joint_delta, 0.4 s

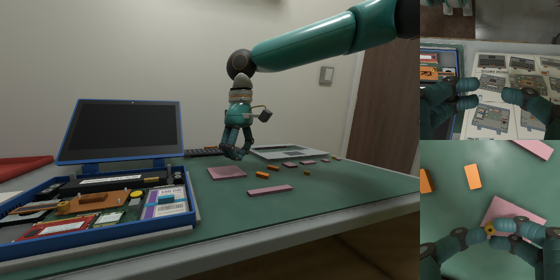R joints 112 66 -87 100 98 -79 -61, 524 -192 45, 0 0 -100, -47 88 0, 4, tips 0 -12 129, 12 12 131, -12 6 129. L joints 108 104 -52 119 118 -108 -42, 371 342 248, 0 1 -100, 1 100 1, 24, tips 0 22 129, 12 -20 131, -12 -20 130. Torso joints 400. Base. Camera 188 -24 164, 95 -25 -18, -25 -97 0

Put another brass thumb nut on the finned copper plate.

R500475516524488493168496t500501499i500497499m500500500 L501500501499501498500499t500501500i500500500m500500500 B500500500
